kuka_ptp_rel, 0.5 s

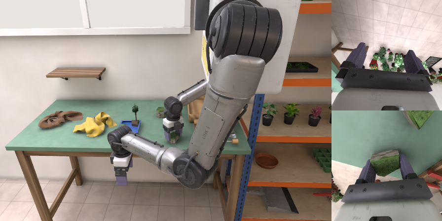R joints -27 37 -18 109 23 -70 -99, 197 -329 33, 0 0 -100, -81 -59 0, 59. L joints 8 -7 -35 79 -1 -89 36, 379 -17 55, 0 0 -100, 0 100 0, 94. Torso joints 571. Base. Camera 157 697 710, 7 -89 -46, -100 -6 -2

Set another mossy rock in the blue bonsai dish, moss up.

R: PTP_REL {A1 4.67, A2 -13.46, A3 12.31, A4 0.60, A5 -3.58, A6 -13.30, A7 26.68}
R: GRIP(44.1)
L: PTP_REL {A1 -0.03, A2 0.04, A3 0.01, A4 0.16, A5 0.01, A6 -0.12, A7 -0.01}
